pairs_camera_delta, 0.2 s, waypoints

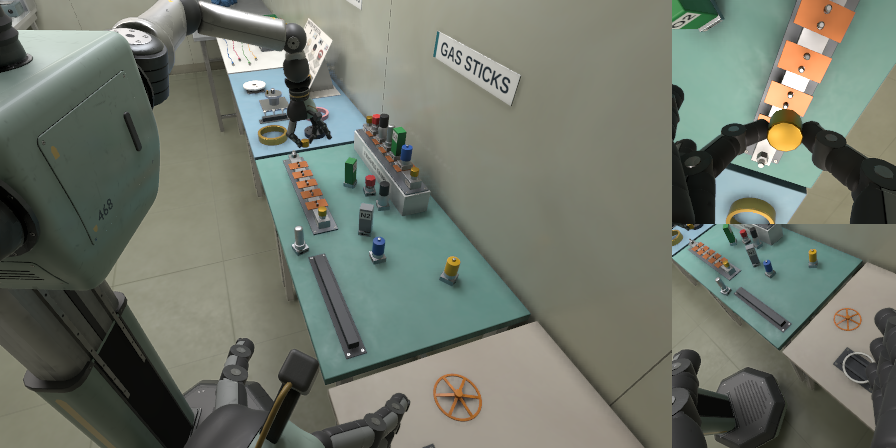R -22 148 338, 28 -8 96, 90 37 -23, 126, tips 0 -75 145, 23 74 147, 0 74 147, -23 74 147. L -100 -270 1228, 5 73 68, -82 42 -40, 20, tips 0 21 144, 23 -79 145, 0 -17 145, -23 -78 145. Base. Camera 798, 0 -75 -67

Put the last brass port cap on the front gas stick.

R: position x=+0 y=+0 z=+0 | L: position x=-38 y=-27 z=+107 rotation rx=+0.0 ry=-16.9 rz=-15.3 grip=-14 thumb thumb_x=+0 thumb_y=-20 thumb_z=-9 index index_x=+0 index_y=+0 index_z=+0 middle middle_x=+0 middle_y=+31 middle_z=-15 ring ring_x=+0 ring_y=+0 ring_z=-1 | base forward=+0 left=+0 turn_left=+0.0
